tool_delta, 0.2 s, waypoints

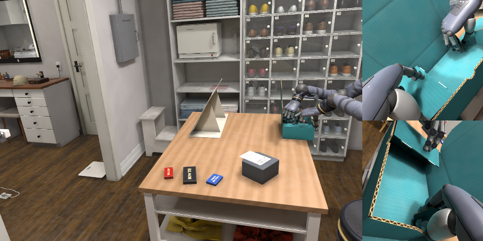R 641 665 1584, -17 98 -3, -65 -14 -75, 0, tips 13 40 123, 20 52 126, 5 53 124, -13 53 121, -27 53 109. L 647 610 1389, -7 98 17, 76 16 -63, 96, tips 16 10 124, 24 -99 126, 6 -108 125, -10 -40 66, -21 -39 60. Base. Camera 1523, -3 36 93, 100 7 0

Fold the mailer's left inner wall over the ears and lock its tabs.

R501494523502504501500t506526488i499484492m500493498r501498500l499497499 L497504497486497509499t496497500i500494498m500502501r500500500l500500500 B500500500
